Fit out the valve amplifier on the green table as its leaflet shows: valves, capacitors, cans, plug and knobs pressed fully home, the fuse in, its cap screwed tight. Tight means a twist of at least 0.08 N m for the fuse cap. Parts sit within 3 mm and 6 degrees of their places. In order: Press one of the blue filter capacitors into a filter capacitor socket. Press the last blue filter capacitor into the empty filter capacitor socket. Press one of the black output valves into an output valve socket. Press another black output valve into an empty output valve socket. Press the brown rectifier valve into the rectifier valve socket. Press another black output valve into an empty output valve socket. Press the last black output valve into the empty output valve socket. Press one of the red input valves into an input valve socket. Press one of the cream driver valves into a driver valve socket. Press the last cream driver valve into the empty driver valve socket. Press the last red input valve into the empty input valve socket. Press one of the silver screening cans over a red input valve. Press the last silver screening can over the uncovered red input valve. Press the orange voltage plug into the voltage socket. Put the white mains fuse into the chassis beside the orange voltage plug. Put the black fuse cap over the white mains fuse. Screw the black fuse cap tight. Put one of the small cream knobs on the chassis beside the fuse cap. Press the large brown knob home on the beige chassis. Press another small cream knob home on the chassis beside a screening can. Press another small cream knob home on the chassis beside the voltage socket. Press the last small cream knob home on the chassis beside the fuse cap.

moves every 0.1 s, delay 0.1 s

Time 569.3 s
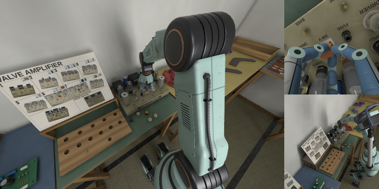C550 R506632374500600500411500545008t500486645i506504645m487509646e528522304

hold
R500500500
R499502501502500497500i486493491
R499504502504501494500
R499506501504501495500
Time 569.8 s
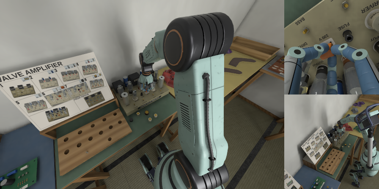C550 R506633375502600501411501545008t500486646i506504645m487509646e527523304

R499506500
R500505500
R500505500i487493492m517486488
Ri489494493
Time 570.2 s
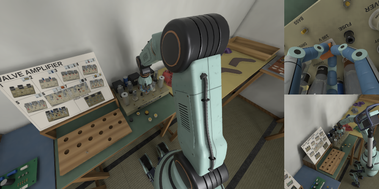C550 R506635375506600505411503546008t500486645i505503645m487509646e526523305

R500499500t500514492i488493492
Rm517485487
Rt500515492
hold
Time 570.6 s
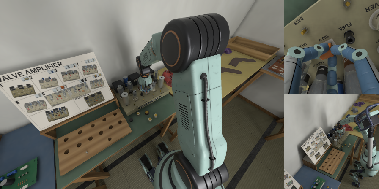C550 R506635375506600505411503546008t500486645i505503645m487509645e526523305

hold
hold
R500501501t500520489i482490487m523482482
R500503501t500528481i473485476m532477470
R500506500i472484475m532477469
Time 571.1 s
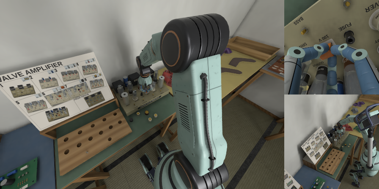C550 R506635375506600505411503546008t500486645i505503644m488509645e526523305

R500507500i473485476m532477469
R501508501
R501509501500501499500
R501510501
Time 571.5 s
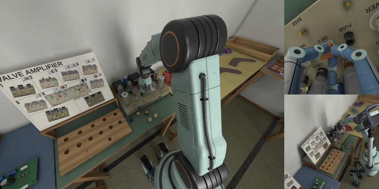C550 R506636375506600505411503546006t500487644i504503644m488509645e526524306

R501512501
R501513501t500526483i471483471m532479472
R501515502
R500501501500500500500
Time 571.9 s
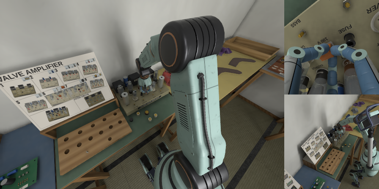C549 R505638375507600505412504547006t500487644i504503644m488509644e525524307

R501500501
hold
hold
hold
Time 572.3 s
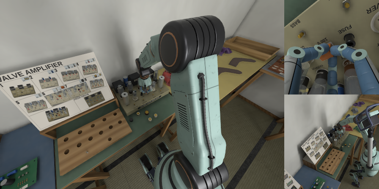C550 R506638375507600505412504547006t500487644i504503643m489509645e525524306

hold
R501500501499499500500
R501499501
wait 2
R501499501t500514493i484490488m518488489
Rt500499500i499500500m501500500
Rt500498500i502501500m498501500
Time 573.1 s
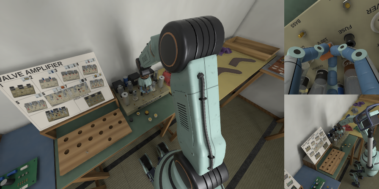C550 R506638375507600505411504546006t500486645i504503644m488509645e525524306

Rt500496500i503502500m497502500
Rt500494500i510506500m495502500
Rt500492501i513507501m493502501
Rt500495501i515508502m495501501
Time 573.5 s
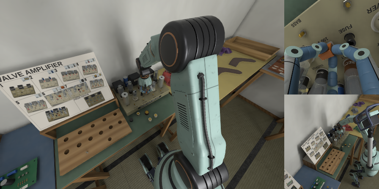C550 R506637375507600505411504546015t500482645i508505644m485511645e525524306

Rt500499501i514508503m498500501
R499500499i515508504
R499499499i515508504m500499500
R499495499i515507504
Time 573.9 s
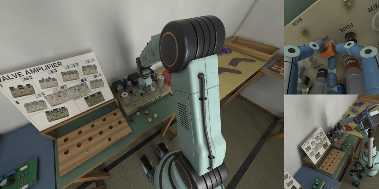C550 R506637376507600505411504546026t500478646i515509643m481512646e525524306

R499488499500500500500i514507504
R498478498t500499500i511505504
R497467497
R492463490i494496500
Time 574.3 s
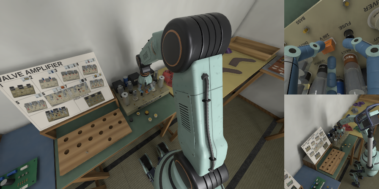C550 R506631375507600505411504546035t500478646i528516648m481511646e526522303

R483466478500499500500i491495498
R474474468500498500500i491495498
R470482462499497500500
R468489461499496501500
